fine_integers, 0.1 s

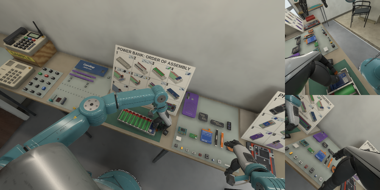R 400 -430 1007, 0 0 -100, 100 0 0, 96, tips 15 -12 123, 21 106 124, 4 106 125. L 464 -124 887, -32 30 -90, -2 95 32, 5, tips 15 -33 125, 16 -61 126, 7 -44 74. Base. Camera 202 -95 1620, 50 13 -86, 33 -94 5
39954,-42986,100663,22204,22194,15,9600,1503,-1203,12307,2120,10565,12424,405,10633,12532,46415,-12371,88714,967,-27823,-4513,495,1528,-3255,12454,1552,-6128,12589,650,-4372,7391,0,0,0

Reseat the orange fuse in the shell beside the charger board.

39956,-42982,100660,22204,22194,15,9600,1500,-1198,12309,2123,10560,12426,403,10630,12534,46408,-12421,89114,969,-27830,-4513,544,1457,-3258,12475,1544,-6117,12588,646,-4382,7382,6,-5,-1
